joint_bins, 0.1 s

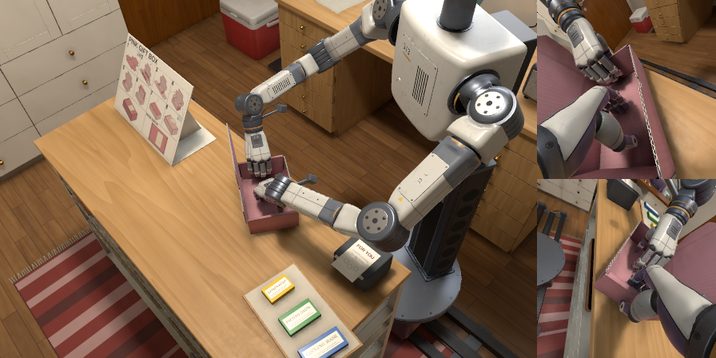R joints 23 38 -33 88 75 -73 -65, 486 -215 871, 0 -4 -100, 12 99 -4, 10, tips 16 37 122, 21 62 124, 4 62 123, -12 63 120, -28 63 109. L joints 57 15 -90 73 82 -40 -35, 501 -71 857, 0 0 -100, -9 100 0, 53, tips 14 -12 124, 20 -79 125, 4 -81 125, -13 -82 122, -27 -85 109. Torso joints 830. Base. Camera 732 832 2092, -15 -62 -77, -95 32 -7

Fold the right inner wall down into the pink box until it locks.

128 128 128 128 128 128 128 0 128 128 128 128 128 128 127 127 129 128 127 128 128 127 128 128 128 128 128 128 128 128 144 128 128 128 128 128 128 128 128 128 128 128 128 128 128 128 128 128 128 128
